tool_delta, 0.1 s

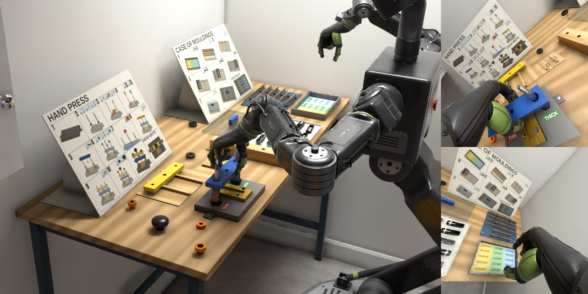R 408 597 2027, 0 100 -1, -69 0 72, 27, tips 15 18 125, 15 75 126, 7 44 74, -10 40 66, -21 39 60. L 39 736 1399, -1 100 -4, 91 -1 -41, 38, tips 14 -21 124, 24 -73 125, 7 -74 125, -10 -43 56, -22 -41 51. Base. Camera 828, 1 43 90, 100 -2 0

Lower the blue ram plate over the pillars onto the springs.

R500500500500500500501t501500500i500500500m499500499r500500499l501500499 L500500500500500500485t502484497i498508498m500508498r500500500l501500501 B500500500
